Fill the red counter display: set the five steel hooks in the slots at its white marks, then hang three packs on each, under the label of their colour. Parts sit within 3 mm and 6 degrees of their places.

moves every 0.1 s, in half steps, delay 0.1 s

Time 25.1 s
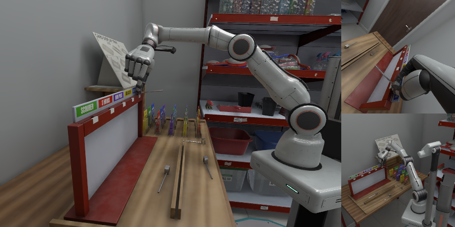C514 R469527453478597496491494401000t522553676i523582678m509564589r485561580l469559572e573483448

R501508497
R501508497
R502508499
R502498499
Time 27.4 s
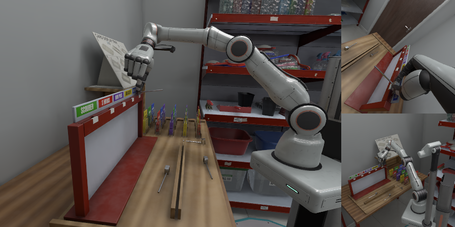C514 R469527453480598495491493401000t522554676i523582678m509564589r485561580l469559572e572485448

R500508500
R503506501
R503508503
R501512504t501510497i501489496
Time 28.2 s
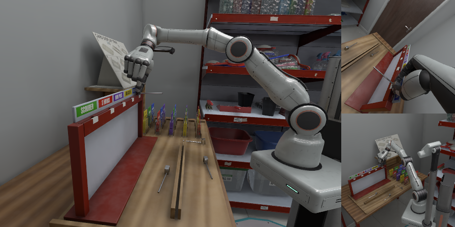C514 R469528453480598495491493401000t522554676i523582677m510564589r485561580l469559572e571485448

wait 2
R503492501
R503488501
R502488499
R502490499
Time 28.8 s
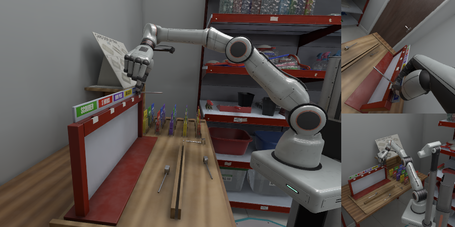C514 R469526453480598495491493401000t522554676i523582677m510564589r485561580l469559572e571486448

hold
hold
hold
R502498499501500497500
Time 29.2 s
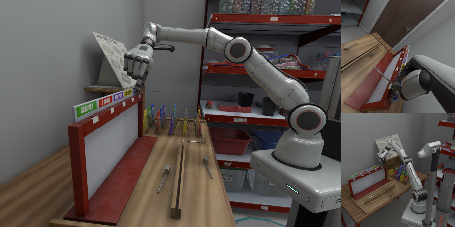C514 R469525453480598495491493401000t522554676i523582677m509564589r485561580l469559572e571486449

R502498499504502494500
R503502501508502493500
R503502501509502490500
R501504502507502491500
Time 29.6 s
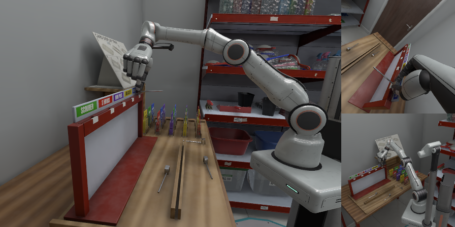C514 R469526454486599500489498401000t522554676i523582677m509564589r485561580l469559572e568489448

R502508499
R503508497
R502508495
R502508493t500510497
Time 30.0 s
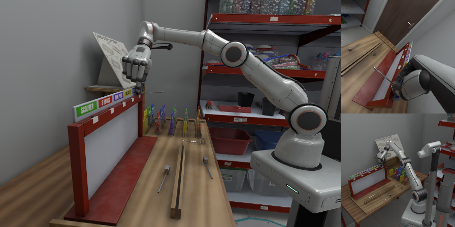C514 R469528454488599501489500401000t522554676i523582677m510564589r485561580l469559572e567490448

R501512496
R502496499
hold
hold
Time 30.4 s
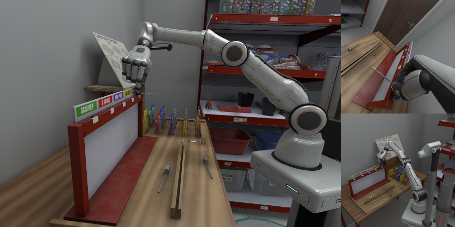C514 R469528454488599501489500401000t522553676i523582677m509564589r485561580l469559572e567490448

hold
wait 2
R501492497
R501488497
R504486499
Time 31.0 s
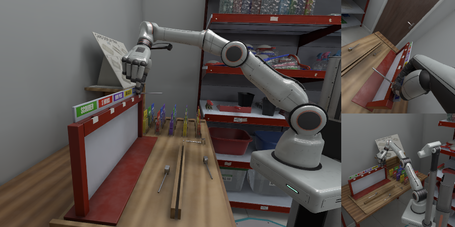C514 R469527454488599501489500401000t522553676i523582677m509564589r485561580l469559572e567490448

R504486499
hold
hold
R502498499
